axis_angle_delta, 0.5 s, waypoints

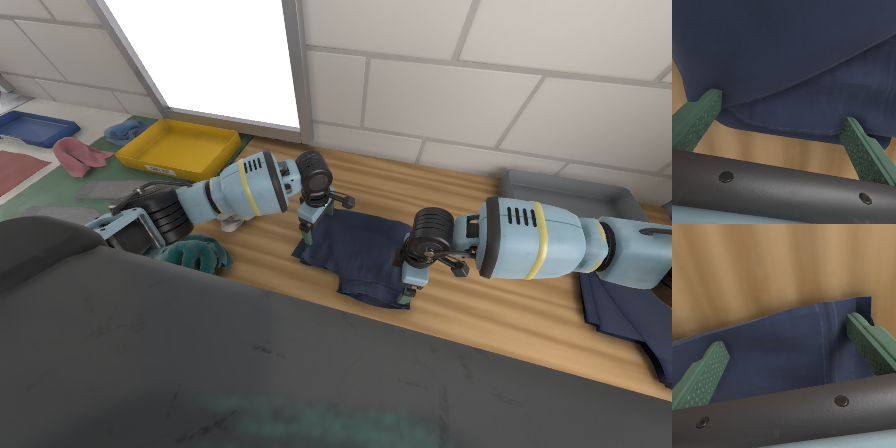R 402 -92 821, 0 0 -100, -100 -3 0, 110. L 499 162 823, 1 0 -100, -97 24 -1, 110. Base. Head 15 55. Camera 148 19 1368, 55 15 -82, 26 -97 0

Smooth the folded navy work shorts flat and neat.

right position: -1.1 0.8 -0.2; rotation: -0.02 -0.03 -1.00 2.5
left position: 0.0 0.0 -0.2; rotation: 0.25 0.96 -0.11 0.2
base: 0.0 0.0 0.0
head: -0.1 0.0
